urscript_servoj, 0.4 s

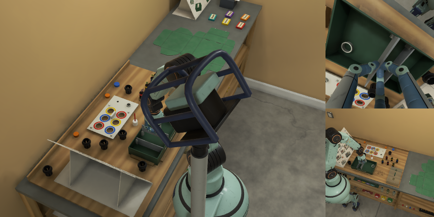R joints 28 17 132 -2 26 -118, 311 -187 959, 1 -6 -100, -2 100 -6, 0, tips 0 -10 146, 5 5 146, -7 5 145. Torso joints 314. Base. Camera -200 836 2313, 29 -63 -72, -90 -44 2
servoj([0.4961, 0.2889, 2.2963, -0.0313, 0.4470, -2.0548])
rq_move(254)
set_thumb([0.000, -0.010, 0.146])
set_index([0.005, 0.005, 0.146])
set_middle([-0.007, 0.005, 0.145])
set_torso([0.314])
set_base([0.000, 0.000, 0.0000])

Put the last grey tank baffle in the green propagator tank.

servoj([0.4960, 0.3159, 2.3011, -0.0355, 0.4154, -2.0495])
rq_move(249)
set_thumb([0.000, 0.005, 0.138])
set_index([-0.012, -0.007, 0.133])
set_middle([0.009, -0.005, 0.134])
set_base([0.000, 0.000, -0.0001])
